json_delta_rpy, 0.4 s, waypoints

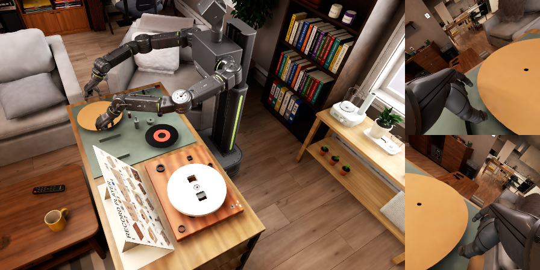R 725 -204 54, 0 20 -98, 100 0 0, 41, tips 13 3 105, 13 76 105, 5 37 62, -8 33 56, -18 33 50. L 727 51 56, 0 -20 -98, -100 0 0, 41, tips 13 -3 104, 13 -76 105, 5 -37 63, -8 -34 55, -18 -32 50. Base. Camera 814 1132 1067, -37 -58 -73, -87 48 6

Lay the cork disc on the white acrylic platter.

{"right": {"position": {"x": -0.2, "y": 3.4, "z": -21.8}, "rotation": {"roll": -0.1, "pitch": 0.0, "yaw": 0.0}, "thumb": {"thumb_x": 0.1, "thumb_y": 0.0, "thumb_z": -0.1}, "index": {"index_x": 0.0, "index_y": 0.2, "index_z": 0.0}, "middle": {"middle_x": 0.0, "middle_y": -0.3, "middle_z": 0.4}, "ring": {"ring_x": -0.2, "ring_y": 0.0, "ring_z": -0.1}, "little": {"little_x": 0.1, "little_y": 0.1, "little_z": 0.0}}, "left": {"position": {"x": 0.2, "y": -2.8, "z": -22.6}, "rotation": {"roll": 0.2, "pitch": 0.1, "yaw": -0.3}, "grip": 0.50, "thumb": {"thumb_x": 0.0, "thumb_y": -0.1, "thumb_z": 0.0}, "index": {"index_x": 0.0, "index_y": -0.1, "index_z": 0.0}, "middle": {"middle_x": -0.3, "middle_y": 0.0, "middle_z": -0.5}, "little": {"little_x": 0.2, "little_y": 0.1, "little_z": 0.0}}, "base": {"forward": -0.1, "left": 0.2, "turn_left": 0.0}}
